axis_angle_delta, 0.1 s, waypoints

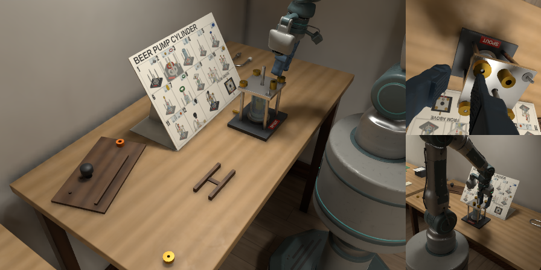R 371 33 176, 14 15 -98, -14 98 13, 32. Base. Camera -99 908 695, 52 -58 -62, -75 -66 0

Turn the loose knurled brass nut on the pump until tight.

position: -1.6 0.3 -0.5; rotation: -0.83 -0.49 0.26 0.4; gripper: 3.3
